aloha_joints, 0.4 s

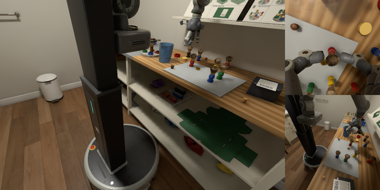R joints 24 37 26 103 -28 51 -21, 611 -10 1011, 1 9 -100, 96 26 4, 32, tips 0 -29 158, 30 123 158, 0 26 160, -30 123 159. Torso joints 863. Base. Camera -310 -583 1226, 54 64 -55, 77 -63 3
[0.421, 0.647, 0.459, 1.790, -0.492, 0.889, -0.360, 0.21, 0.000, -0.029, 0.158, 0.030, 0.123, 0.158, 0.000, 0.026, 0.160, -0.030, 0.123, 0.159, 0.863, 0.000, 0.000, 0.000]

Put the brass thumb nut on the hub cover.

[0.540, 0.735, 0.380, 1.721, -0.433, 0.870, -0.280, 0.21, 0.000, -0.029, 0.158, 0.030, 0.126, 0.156, 0.000, 0.026, 0.160, -0.030, 0.125, 0.156, 0.864, 0.000, 0.000, 0.000]
